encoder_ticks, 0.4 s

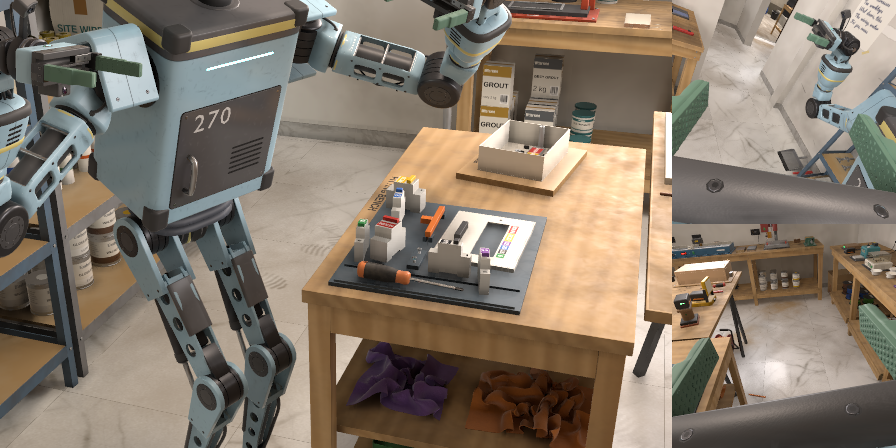R joints 34 54 52 129 -88 79 -6, 374 -437 1331, 91 40 -7, 41 -90 15, 110. L joints 84 34 -21 96 -55 74 -15, 468 128 1349, -6 -100 -7, -96 3 27, 110. Torso joints 472. Base. Camera 1466 -1113 1678, -63 65 -43, 72 69 -1
2436,2663,2645,3511,1043,2950,1979,110,3004,2440,1807,3145,1425,2890,1876,110,472,0,0,2048

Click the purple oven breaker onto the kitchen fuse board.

2437,2665,2646,3515,1043,2951,1984,110,3002,2444,1810,3149,1426,2889,1878,110,472,22,-23,1993
